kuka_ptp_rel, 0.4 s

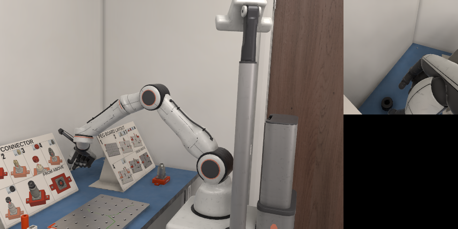R joints 4 42 83 -72 41 123, 847 -160 63, 49 6 -87, 14 -99 1, 34, tips 22 28 177, 22 105 179, 9 62 105, -14 57 94, -30 55 85. Torso joints 505. Base. Camera -217 1196 614, 36 -92 -15, -93 -36 3

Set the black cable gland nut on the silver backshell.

PTP_REL {A1 0.07, A2 0.64, A3 -0.27, A4 -0.74, A5 -0.87, A6 0.94}
GRIP(32.0)
SET_thumb({thumb_x -0.1, thumb_y 1.9, thumb_z 0.0})
SET_index({index_x 0.1, index_y -2.3, index_z 0.0})
